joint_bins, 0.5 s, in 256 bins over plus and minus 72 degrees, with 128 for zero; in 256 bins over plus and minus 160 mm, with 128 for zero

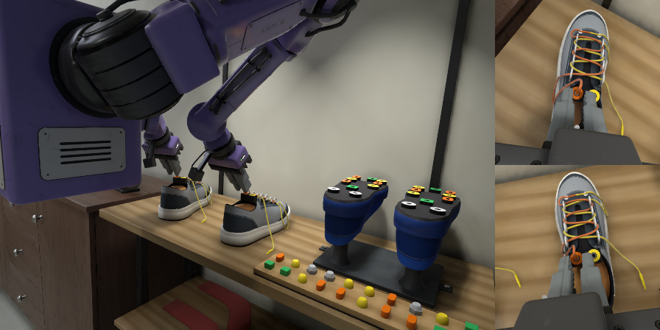R joints 128 28 44 136 -112 -70 137, 452 -101 940, 65 3 -76, 6 -100 0, 13. L joints 129 26 43 137 -94 -86 161, 436 155 941, 60 26 -76, 39 -92 0, 12. Torso joints 753. Base. Camera -131 -578 1124, 77 61 -17, 63 -78 5

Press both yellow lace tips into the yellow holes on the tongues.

128 148 128 102 220 117 44 50 108 128 151 86 196 136 65 50 128 128 128 128
